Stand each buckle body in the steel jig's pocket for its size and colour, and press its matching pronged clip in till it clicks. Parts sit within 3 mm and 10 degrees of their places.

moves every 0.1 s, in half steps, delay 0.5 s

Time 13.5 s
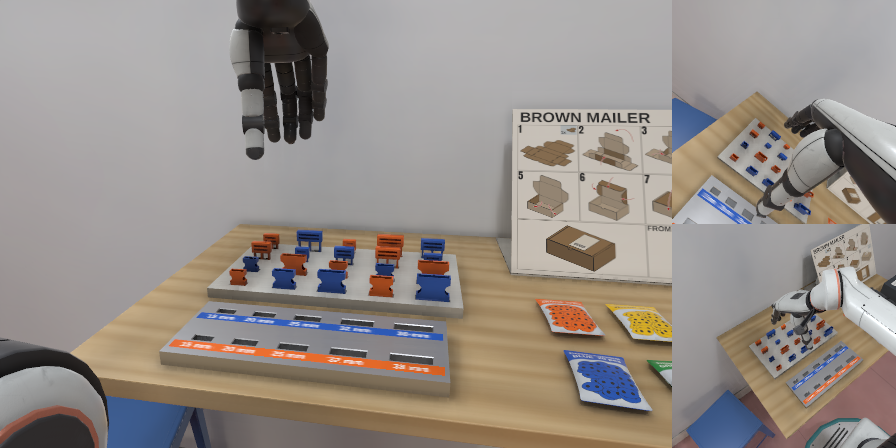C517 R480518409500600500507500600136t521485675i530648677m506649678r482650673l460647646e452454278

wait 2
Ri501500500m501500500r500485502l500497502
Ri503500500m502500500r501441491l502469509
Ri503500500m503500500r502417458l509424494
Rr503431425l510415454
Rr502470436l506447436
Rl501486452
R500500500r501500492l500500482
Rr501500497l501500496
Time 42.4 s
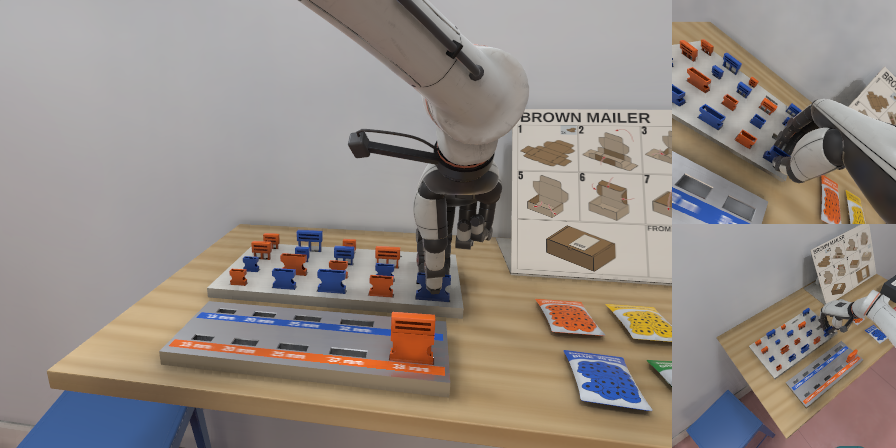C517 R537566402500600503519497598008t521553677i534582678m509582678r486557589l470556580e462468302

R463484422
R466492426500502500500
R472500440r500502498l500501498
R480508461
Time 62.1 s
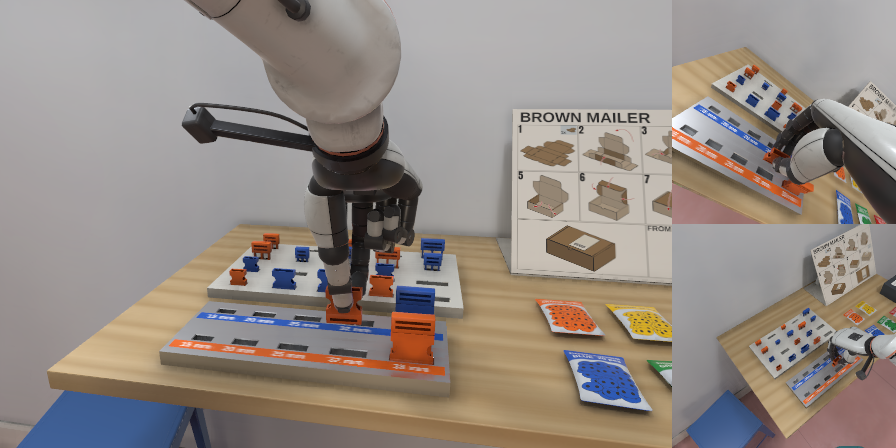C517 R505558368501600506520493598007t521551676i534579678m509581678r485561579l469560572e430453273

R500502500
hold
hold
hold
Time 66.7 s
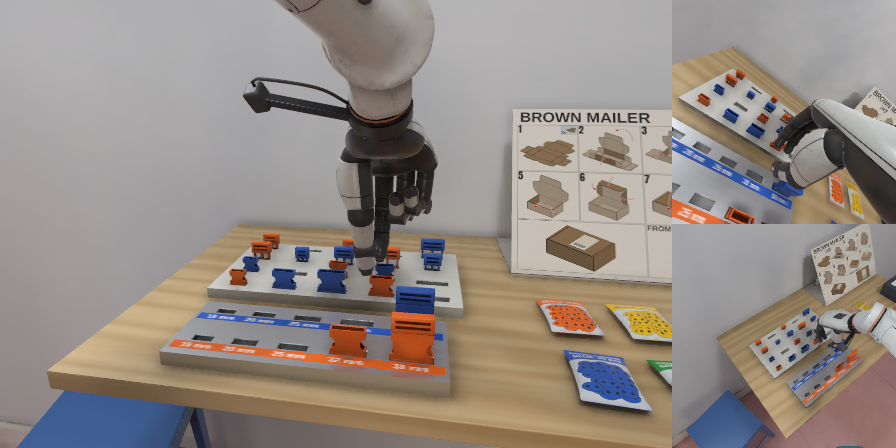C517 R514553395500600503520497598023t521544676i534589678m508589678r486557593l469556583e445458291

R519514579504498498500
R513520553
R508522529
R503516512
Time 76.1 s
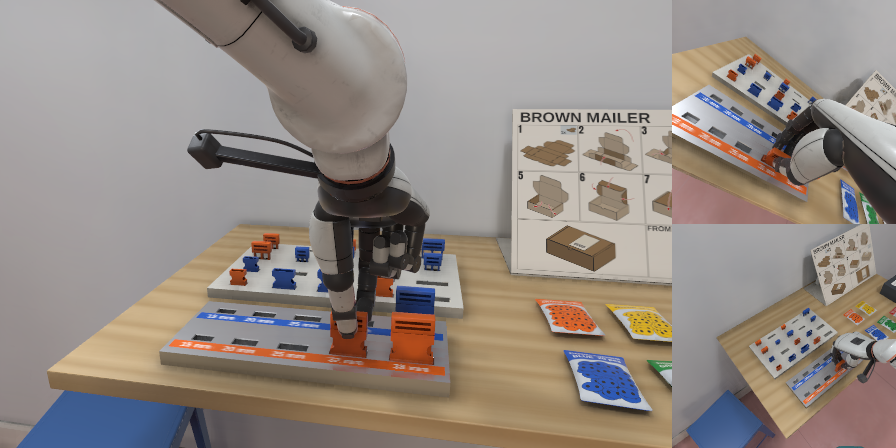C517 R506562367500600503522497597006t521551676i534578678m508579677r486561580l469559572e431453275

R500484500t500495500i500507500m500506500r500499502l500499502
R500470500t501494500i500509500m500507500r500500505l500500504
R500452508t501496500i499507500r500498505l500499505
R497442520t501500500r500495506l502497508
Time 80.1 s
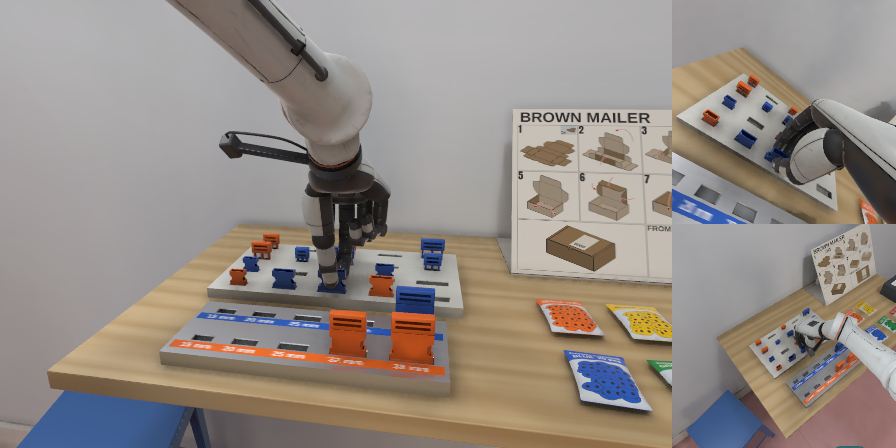C517 R501567409500600503519497598008t522551676i534580678m509581677r486557590l470556582e445460298

R525472425504502500500
R530490408504502498500r500501496l500501497
R529504412
R524512429500500500500r499501498l500501497
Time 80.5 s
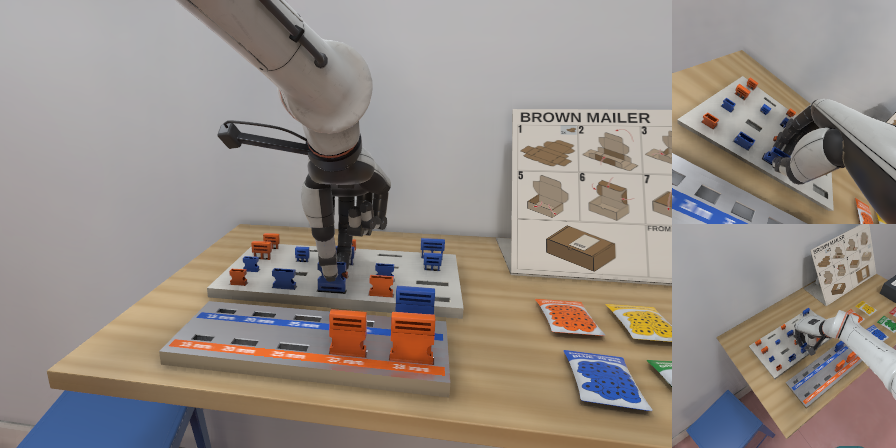C517 R501562407501600503519497598008t522552676i534580678m509581677r486558586l470558578e443459295

R515518455r499502498
R505518476
R503514490
R500508498
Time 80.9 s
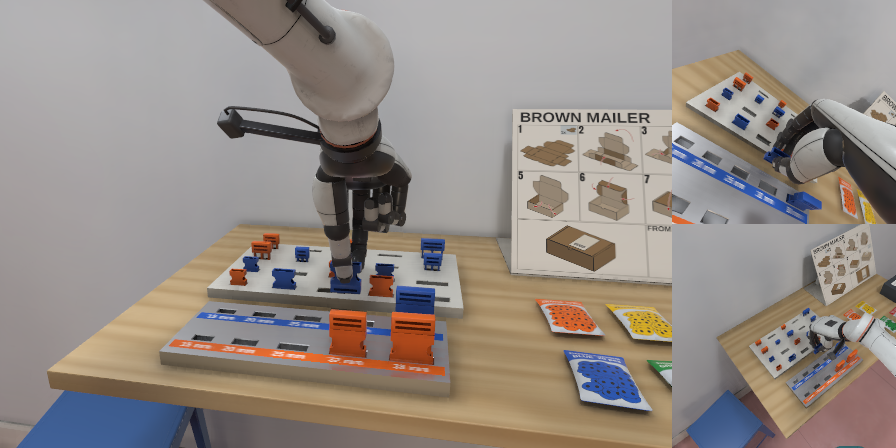C517 R507558390502600507520493598008t522552676i534580678m509581677r486559581l469559574e439455284

hold
R498500500
hold
hold
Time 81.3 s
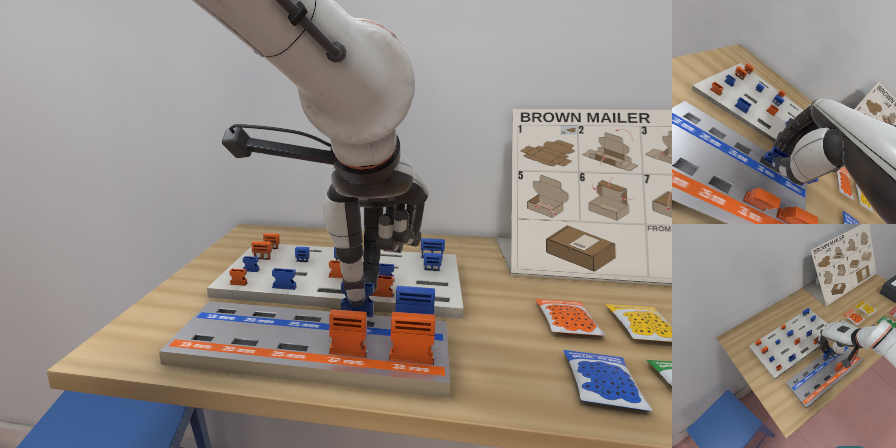C517 R509562383501600507520493598008t522552676i534580678m509581677r486560579l469560572e439455283

R498502498
R498506498
R498506498
R498506498
R498506498
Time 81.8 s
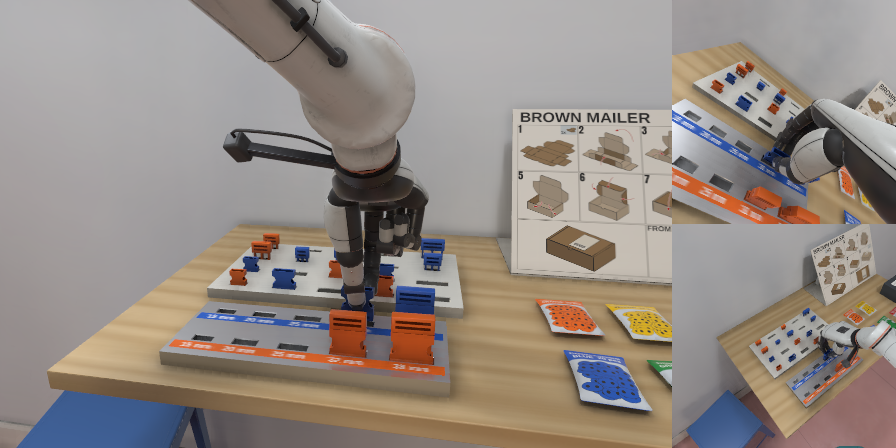C517 R509563384501600506520493598008t522552676i534580678m509581677r486560579l469560572e439455283

R500508498
R500510498
R500510498
R498506498
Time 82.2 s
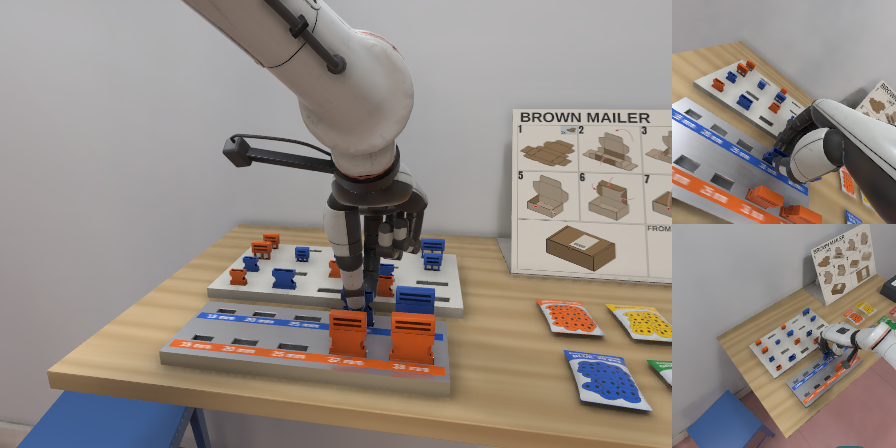C517 R509564383502600506520493598008t522552676i534580678m509581677r486560579l469560572e440455283

R498504498
hold
hold
R500500498t500506498i499497499m500497499
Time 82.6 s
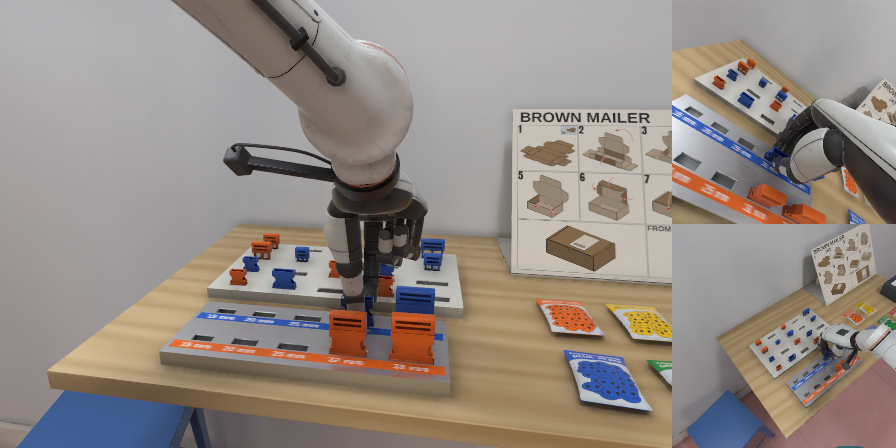C517 R509566383501600506520493598008t522552676i534580678m509581677r486560579l469560572e440455284

R500498498t500499500i500499500m500499500
Ri500501500m500501500
Rt500499500i500502500m500502500
Rt500499500i500503500m500503500
R500494500t500497500i500503500m500503500
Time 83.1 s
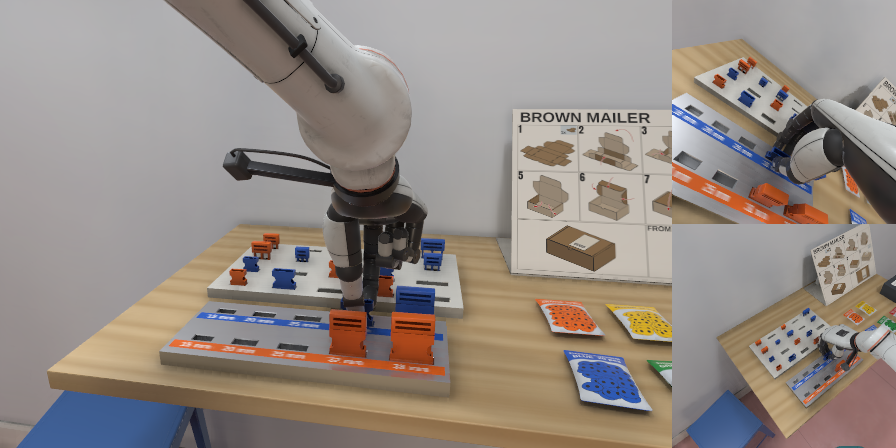C517 R509567383501600507520493598008t522552676i534580678m509581677r486560579l469560572e440455284

R498482500t500495500i500506500m500505500r500500504l501498504
R500468502r500498505l500498504
R505452510m500503500r500498510l501497508
R513442523l500499505
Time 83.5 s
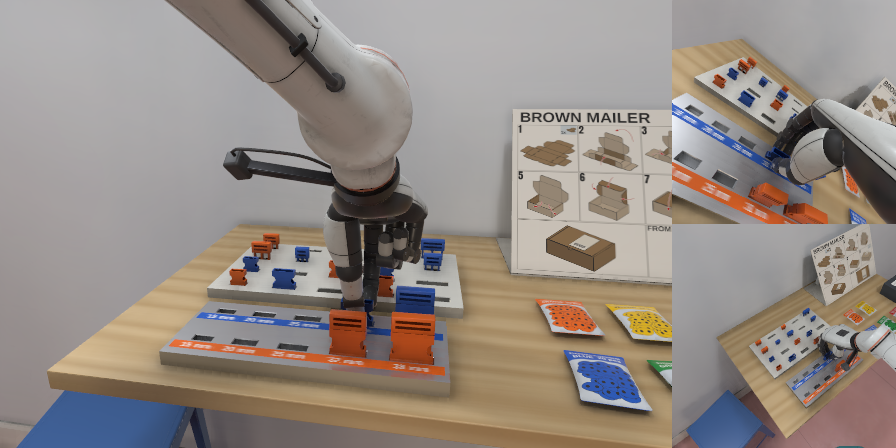C517 R509567383501600506520493598012t522550677i534583678m509583678r486560579l469560572e440455284

R527450546l500500504
R540468565r500500503l500500502
R547486579r500500503l501500502
R549494585500500500500l501500502
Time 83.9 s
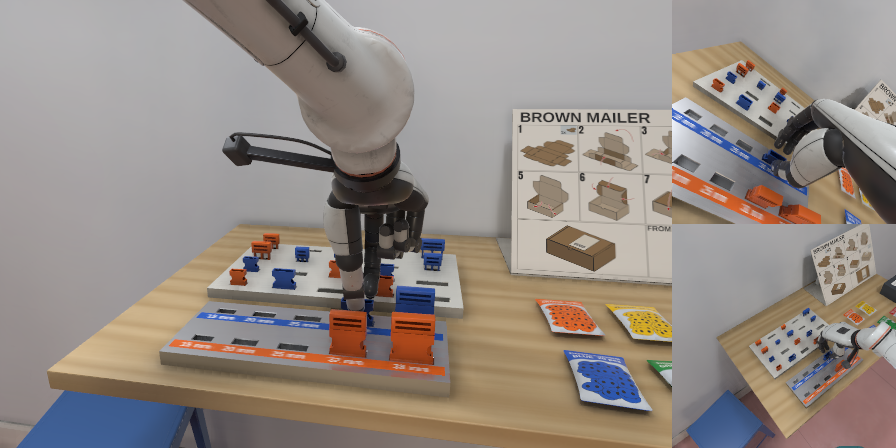C517 R509561384502600507520493598022t521545677i534588678m509588678r486558586l469557577e439455283

R549500585500500500500r500499502l501500502
R551502585500500500500
R551502587l500499501
R549504587502498498500l500499501
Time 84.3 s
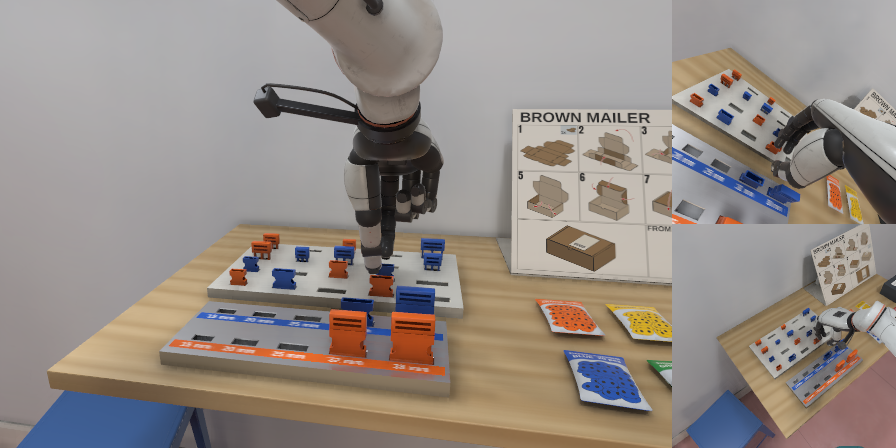C517 R517553397501600505520494598023t521545677i534589678m509588678r486558592l469556582e446458291

R549504585
R549504581502500498500
R544506573
R536512564
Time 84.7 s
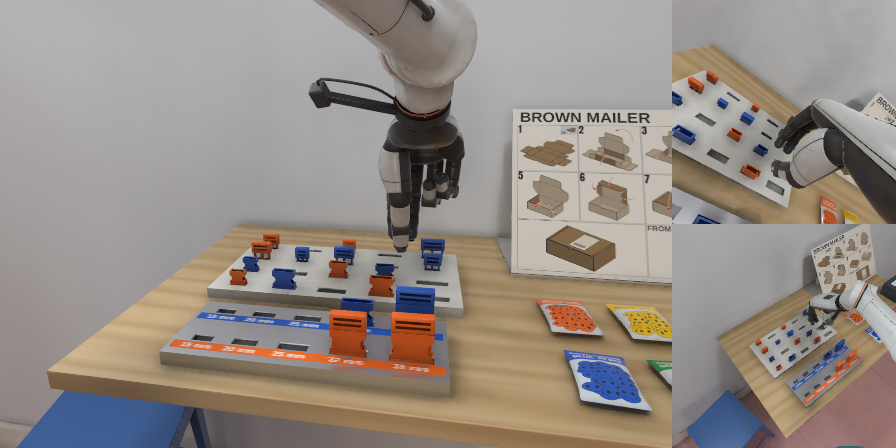C517 R529553416500600503520497598023t521545677i534589678m509588678r486557594l470556584e459469306

R529516552
R518522533
R511518517
R504510506
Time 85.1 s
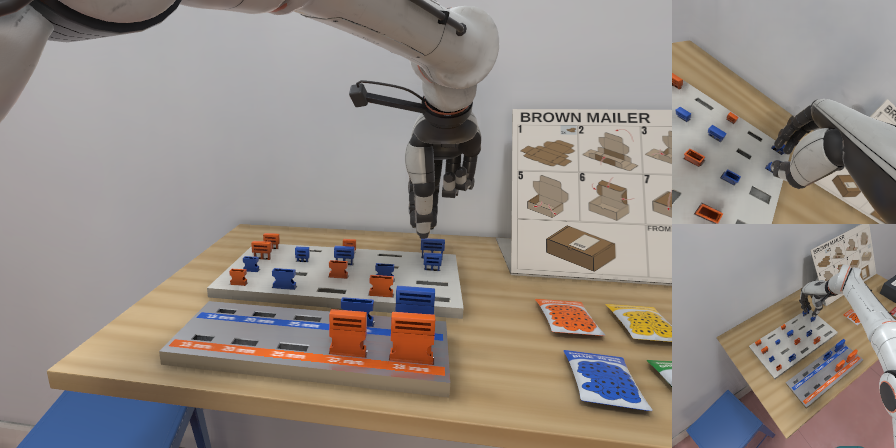C517 R540555433500600502519498598023t521545677i534589678m509588678r486557594l469555584e470486321

R500504500
hold
hold
hold
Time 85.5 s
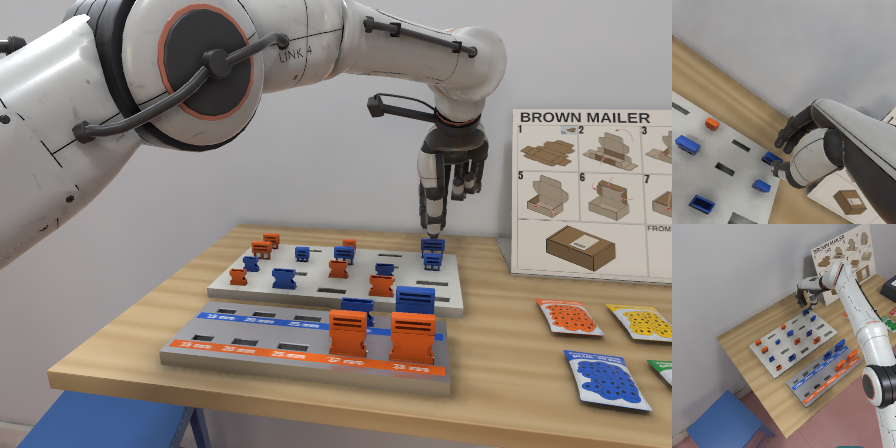C517 R545559441500600503519498598023t521545677i534589678m509588678r486557594l469555584e475499328

hold
hold
R496496498
hold
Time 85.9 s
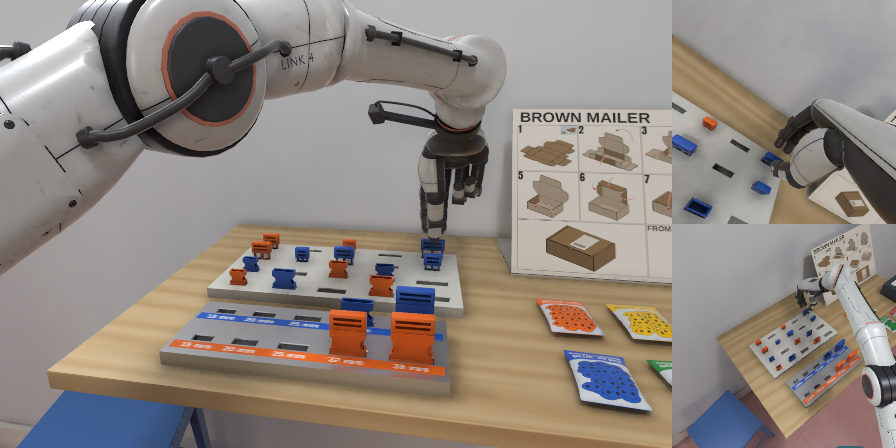C517 R545560441501600503519497598023t521545677i534589678m509588678r486557594l469555584e475498328

hold
R498496498
hold
R498498498
R500506500
R500516502
R498522500
R498520498t500503500i500497500m500498500
R498514498t500505500i500495500m500496500
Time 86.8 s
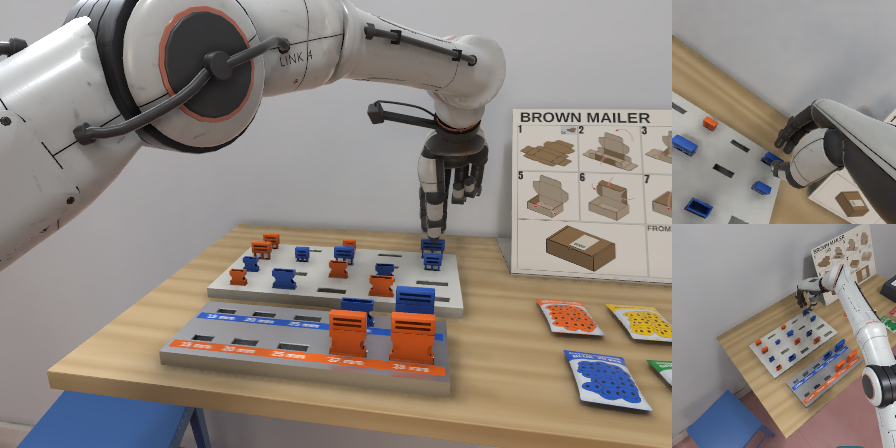C517 R545560441501600503519496598023t521545677i534589678m509588678r486557594l469555584e475498328

R498510498i500495500m500496500
Rt500504500i500495500m500495500
Rt500504500i500495500m500495500
Rt500504500i500495500m500495500
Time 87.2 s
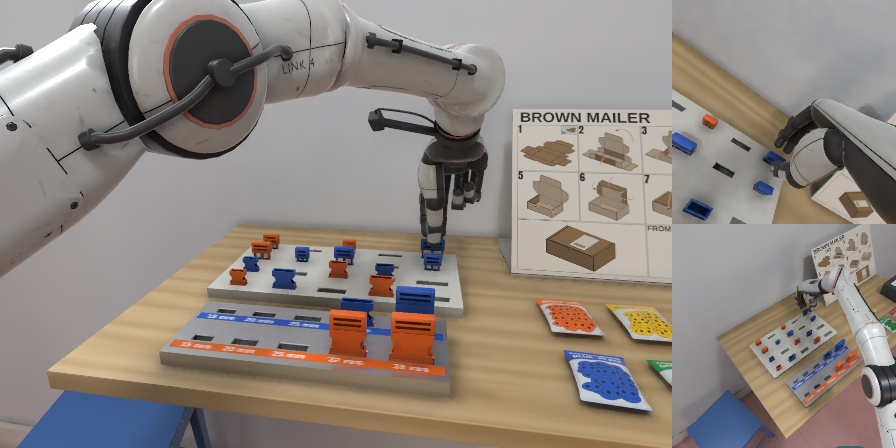C517 R545564442501600503519497598022t521545677i534589678m509588678r486557594l469555584e475499328

Rt500501500i500499500m500499500
Rt500505498i499498499m500499499r500500499l501500499
Rt501511496i499496498m500497498r500500496l501501496
Rt501513496i498494498m499495498
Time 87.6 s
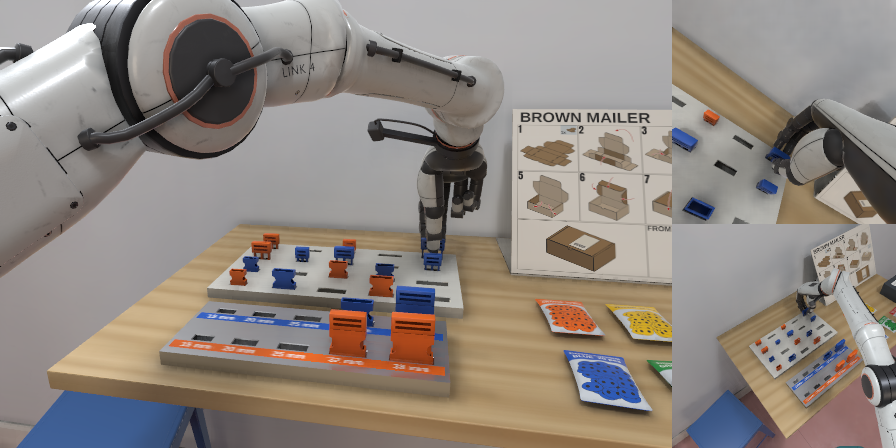C517 R545566442501600503519496598011t522550677i534582678m509583678r486557594l469555584e475499328

Rm499495498r500500496l501501496
R498496498i499494498m499494498r500500496l501501497
R498484498i499493498r500500496l501501497
R496470496r500501496l500501497
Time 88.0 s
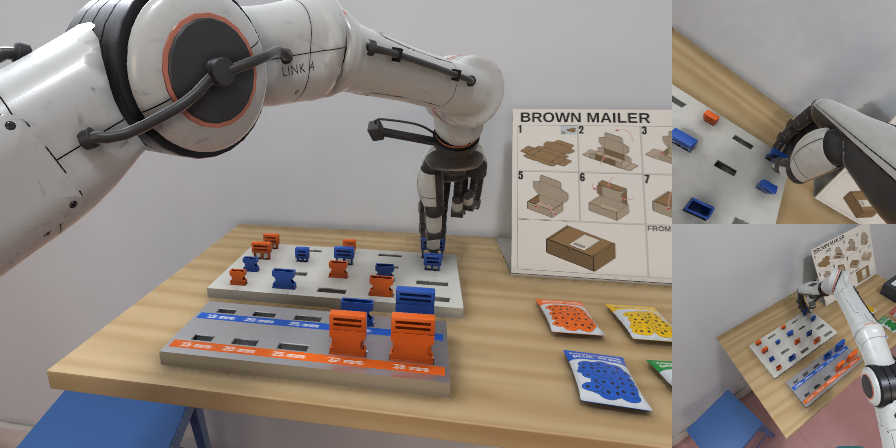C517 R545566442501600503519496598009t521551677i534581678m509582678r486557593l470556584e475499328

R491456485i499494498r500501496l500501497
R480450469
R469454448r500501496l500501497
R458464433
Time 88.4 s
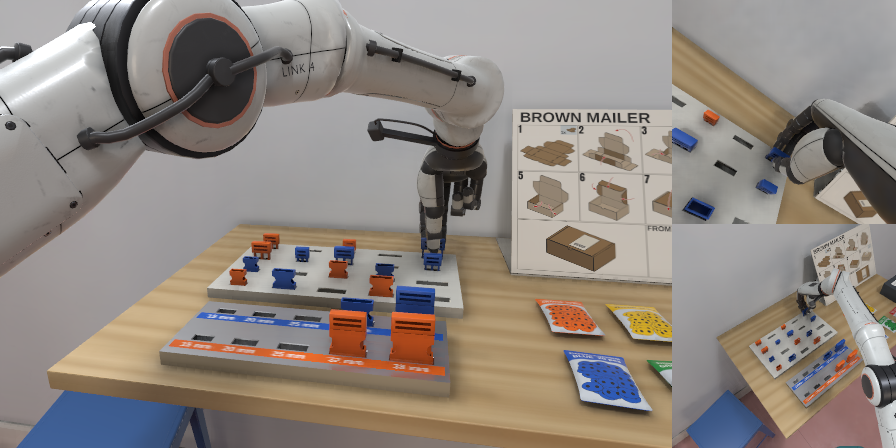C517 R545566441500600503519497598008t521552676i534580678m509581678r486557588l470557579e475499328

R453474423500500500500
R447480417r499502498l500501499
R443484412500500502500
R443484412500500502500
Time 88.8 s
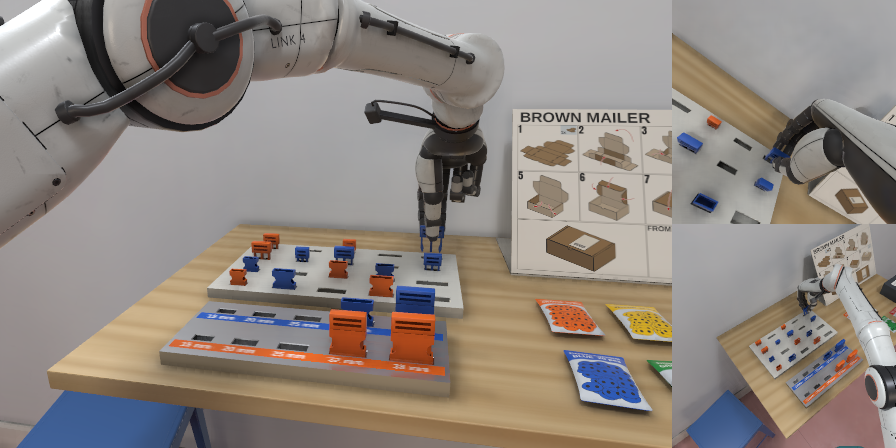C517 R542557437501600504519496598008t521552676i534580678m508581678r486558583l470558575e471487322

R445484412r500502499
R445486412
R445488412498500502500
R447492415
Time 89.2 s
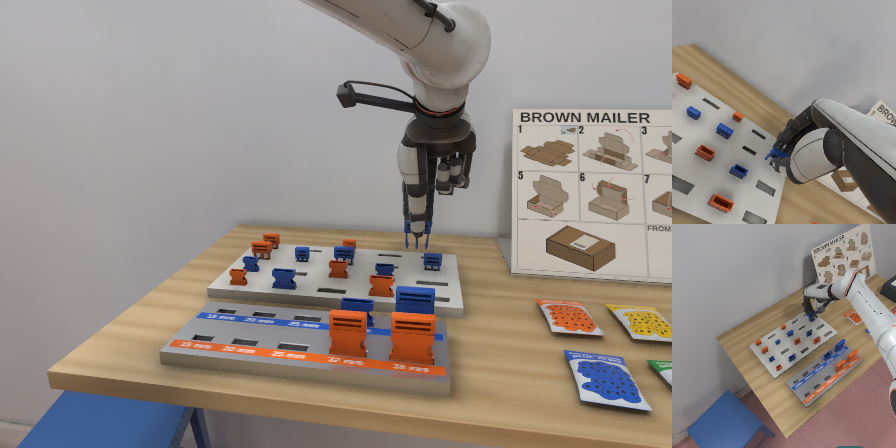C517 R531552420501600506520494598008t521552676i534580678m508581678r486559580l469560573e459469307

R454500425
R463510442498498502500
R476518464
R489520481
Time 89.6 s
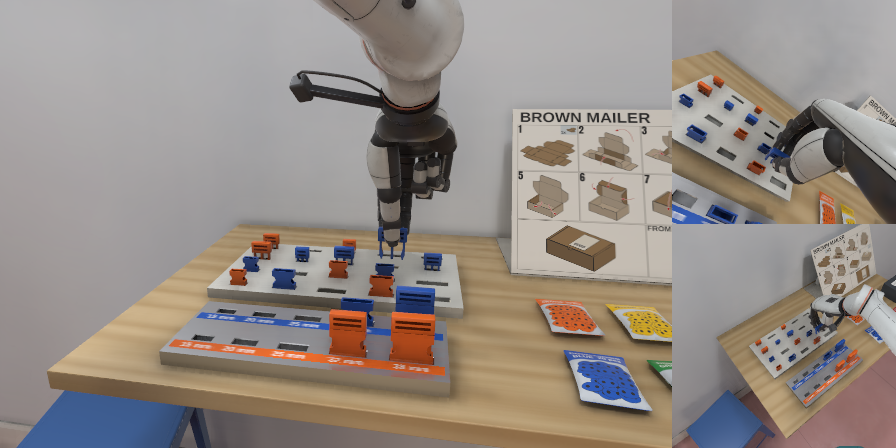C517 R519549402502600507520493598007t521552676i534580678m508581678r486561579l469560573e446458291

R496516494
R498508498
R500502500
R500500500498500500500
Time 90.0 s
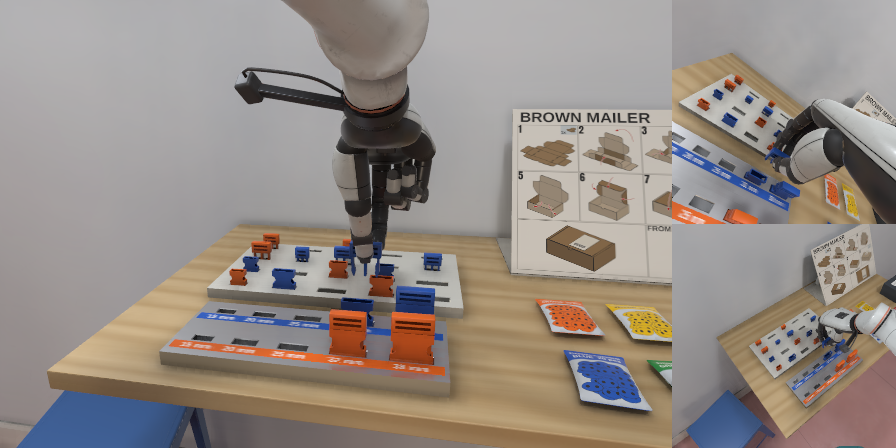C517 R510550387502600508520492598007t521552676i534580678m508581678r486561579l469560572e437455282

hold
hold
hold
hold
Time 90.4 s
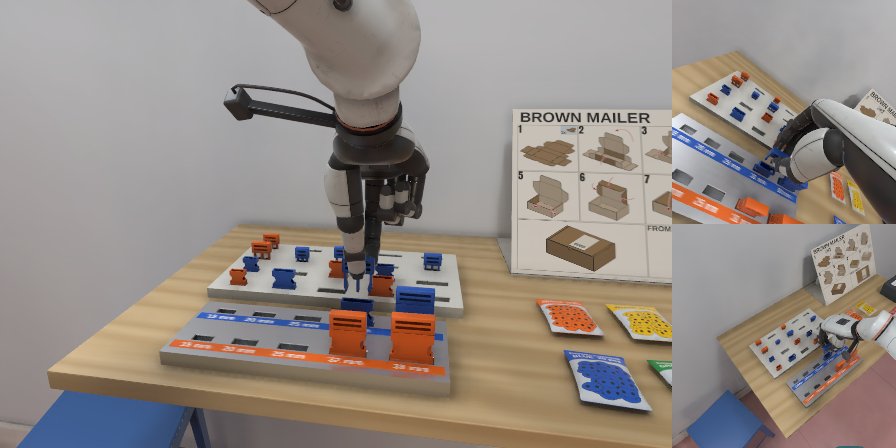C517 R509553386501600507520493598007t521552676i534580678m508581678r486561579l469560572e438455282

hold
hold
hold
R500500500
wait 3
R498500496
R498500492
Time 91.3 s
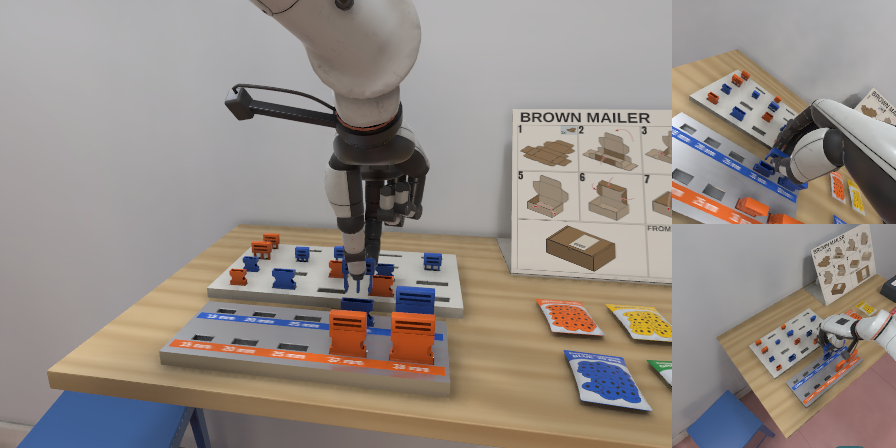C517 R509554386501600506520494598007t521552676i534580678m508581678r486561579l469560572e438455282

R499500488
R499498488
R499500490
R498504494
R498508496
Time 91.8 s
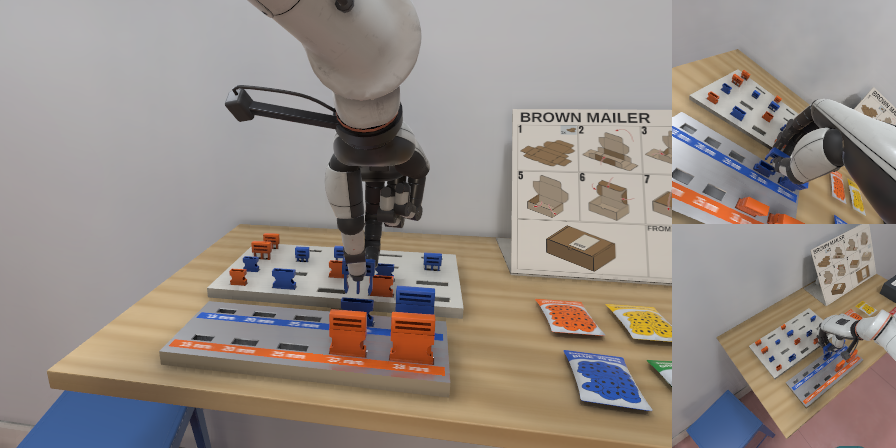C517 R509554385501600506520494598007t521552676i534580678m508581678r486561579l469560572e438455282

R498508498
R500508500
R500508500
hold
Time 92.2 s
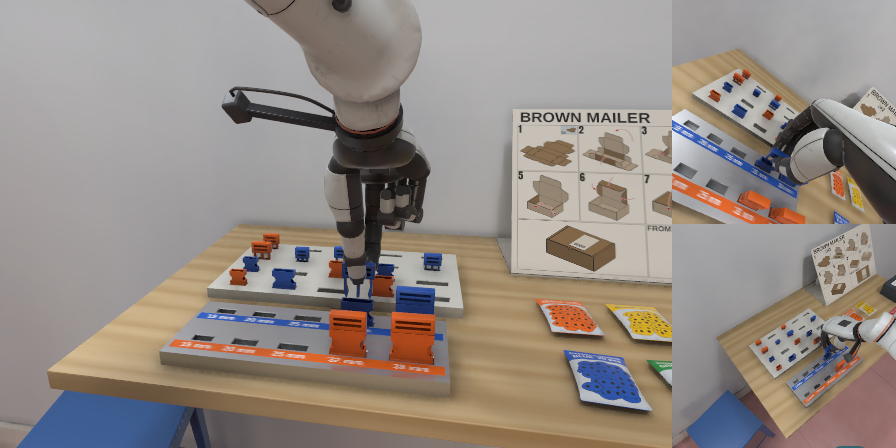C517 R509554383501600506520494598007t521552676i534580678m508581678r486561579l469560572e437454281

R498500498
hold
hold
R500510500
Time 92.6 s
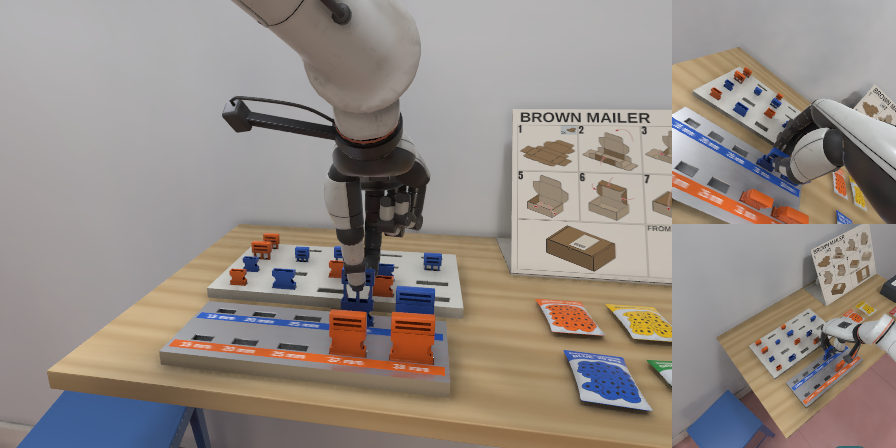C517 R509557383501600506520494598007t521552676i534580678m508581678r486561579l469560572e438455282

R500520498t502519493i498490496m500491495r500500501l501499501
R498522498t503529489i497486494m499486493
R498518498i497486494r499500500l500499500
R498518498t503530488l500500499
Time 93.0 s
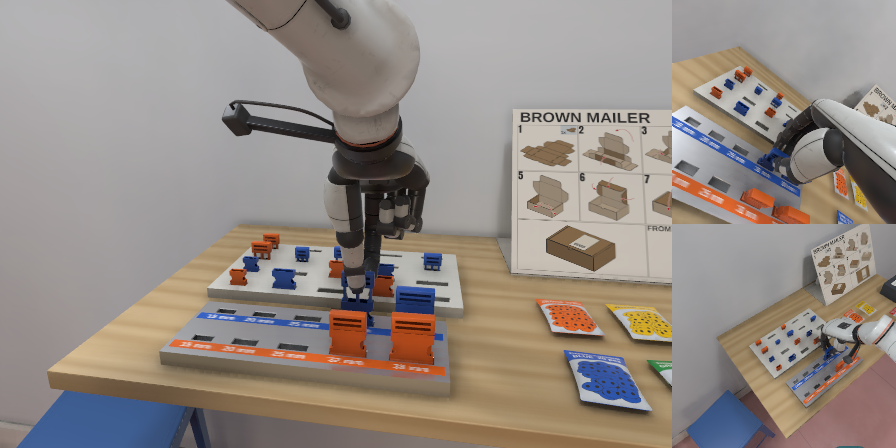C517 R509557383501600506520494598007t521552676i534580678m508581678r486561579l469560572e438455282

R500516498i497486495
R500518498
R498524498500500500500
R498524498
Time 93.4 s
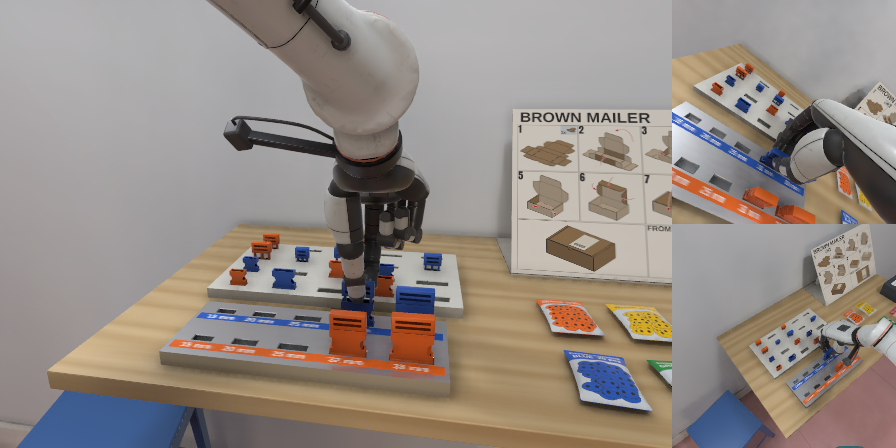C517 R509561383501600506520494598006t521552676i534579678m508580677r486561580l469559573e439455283

hold
hold
R500514498t502515495i499492497m500493497
R500506498t500499500i500499500m500499500
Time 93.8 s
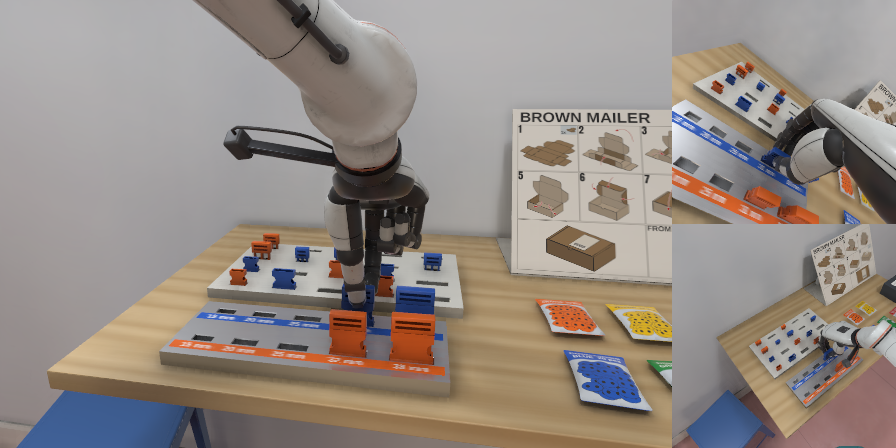C517 R509562383501600507520493598006t521553676i533580678m508580677r485561580l469559572e439455283

R500502498i500501500m500501500
R500500498t500499500i500502500m500502500
Rt500499500i500503500m500502500
R500494500t500498500i500503500m500503500
R498480500t500494500i500506500m500506500r500499502l501498503
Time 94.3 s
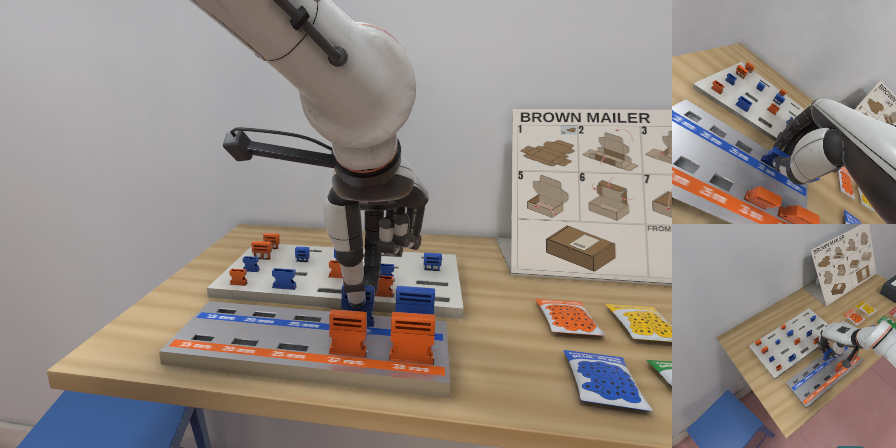C517 R509562383501600507520493598007t521551676i534580678m508580677r485561580l469559572e439455283

R500464502t500495500r500497509l501497505
R504448508r500499507l501497508
R509444523r500499504l501499504
R519466547498500500500m501500500r500500503l501500502
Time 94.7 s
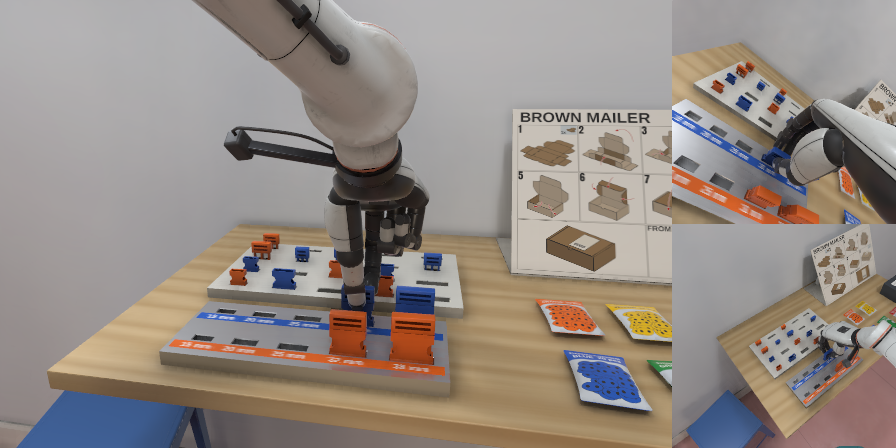C517 R509562383501600506520494598013t521549676i534583678m508583677r485561580l469559572e439455283

R530500570496498502500r500500503l501500502
R533530578496498502500r500500503l500501504
R532542574r500500503l500500502
R523542553l500500502
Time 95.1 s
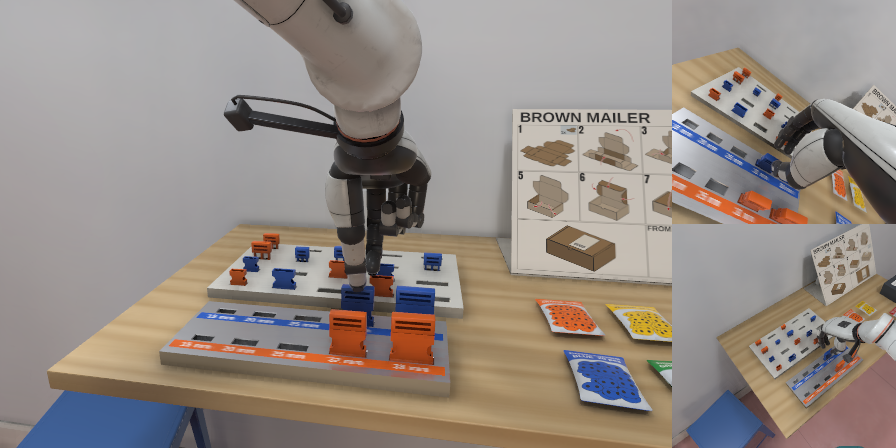C517 R510552386501600506520494598022t521545676i534588678m508588677r485559587l469556580e438455282

R510534529502500498500r500499502
R503520510r500499502l501500502
R502508502
R500502498
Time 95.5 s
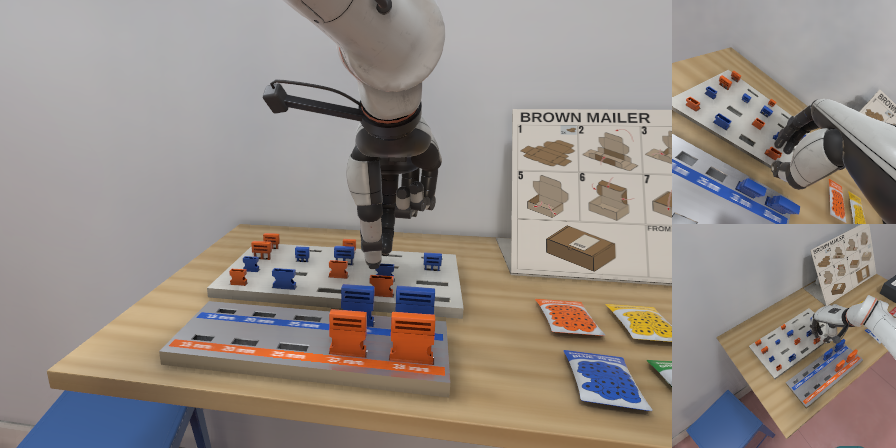C517 R517556401500600503519498598023t521544676i534588678m509588677r486558591l469556583e449460295

R498502498
hold
hold
hold
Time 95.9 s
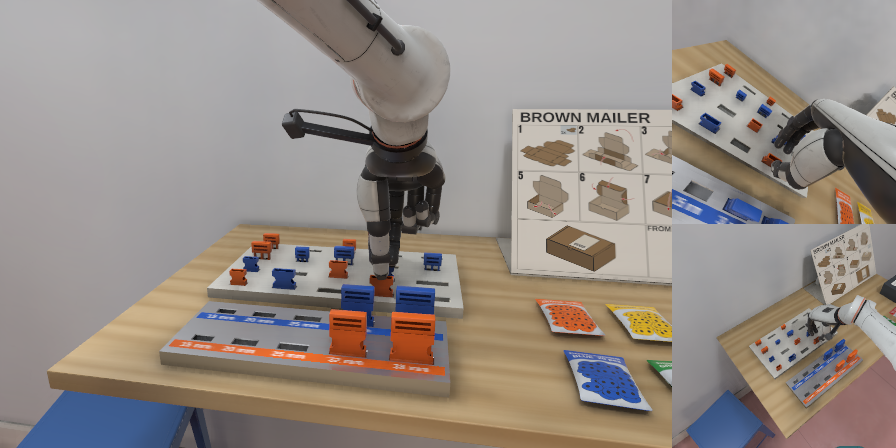C517 R519562405500600503519497598023t521544676i534588678m509588677r486557594l470556585e452463299

R498506498
R498516498
R498522500
R498520500t500502500i500497500m500498500
R500514498t500504500i500495500m500496500
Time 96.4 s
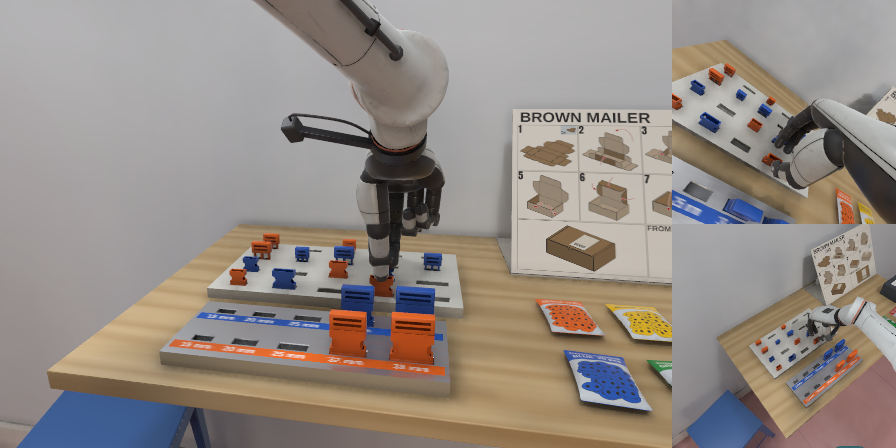C517 R519562405500600503519497598023t521544676i534588678m509588677r486557594l470556585e452463299

R500508498i500495500
Rt500503500i500495500m500496500
Rt500503500i500495500m500496500
Rt500503501i500495500m500496501
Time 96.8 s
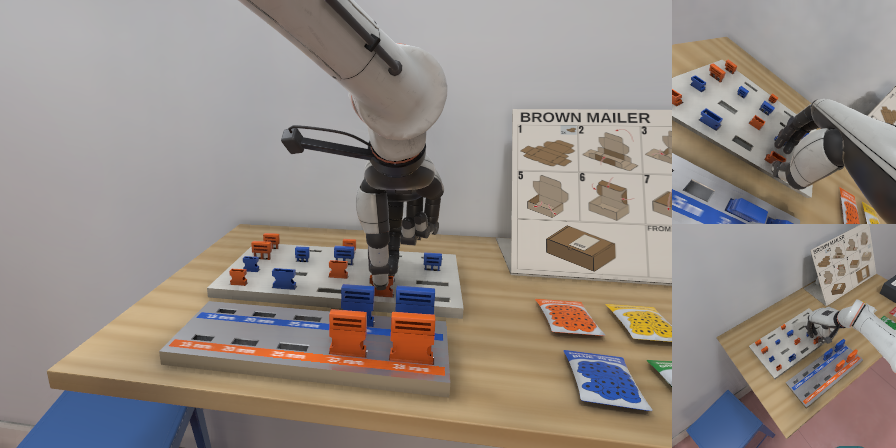C517 R518566405500600503519497598022t521545676i534588678m509588677r486557594l470556585e453463300

Rt500503501i500495500m500496501
Rt500499500i500499500m500495500
Rt500502499i500498499m500499499
Rt501509498i499497499m500498499r500500499l500500499
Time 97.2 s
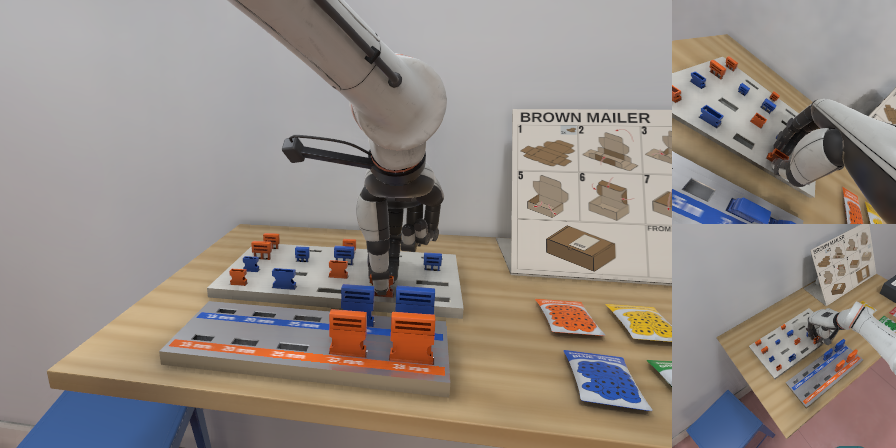C517 R519568405500600503519497598011t521549676i534581678m509583677r486557594l470556585e453464300

Rt501514496i499495498m499497498r500500496l500500496
R498496498t501516496i498493498m499494498l501501496
R498486498m499493497r500500496l501501496
R498470498r500500496l501501496
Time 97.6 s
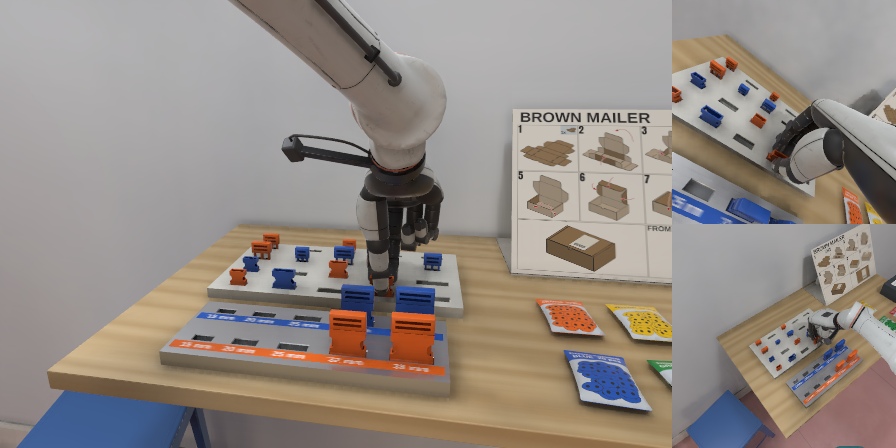C517 R519567405500600503519497598009t521548677i534578678m509579678r486557594l470556585e453464300

R494450492r500501496
R487436481r500501496l501501497
R470436462r500501496l500501497
R453448443
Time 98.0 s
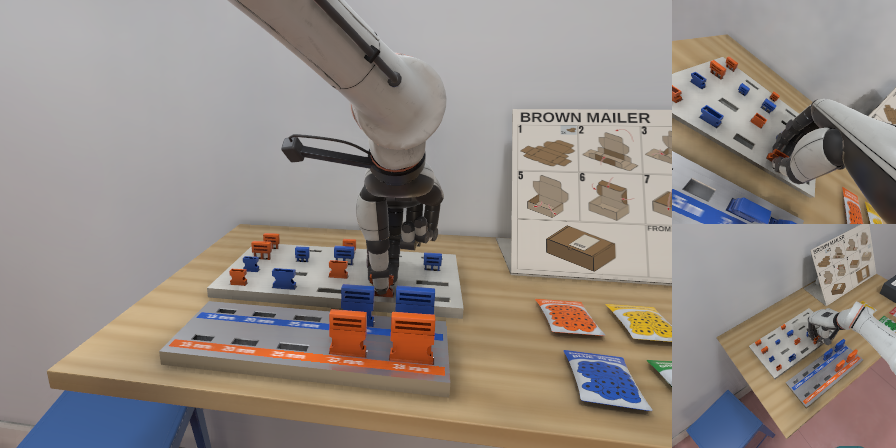C517 R518567405500600503519497598007t521551677i534578679m509580678r486557590l470557581e453463300

R442464428500500500500r500501496l500501497
R437478420
R433490416500500502500
R433500416r499502498l500500499
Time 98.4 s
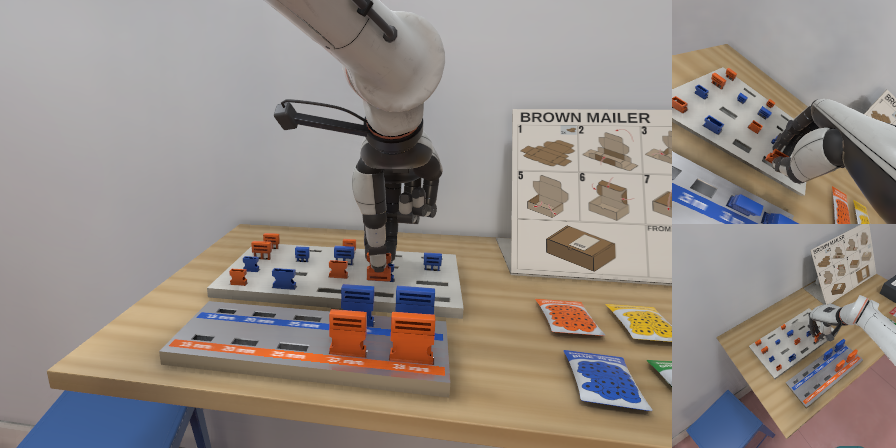C517 R515555401501600504519496598007t521551677i534578679m509580678r486558584l470558576e447459294

R439516424498500502500
R446532435
R461548452
R478552471
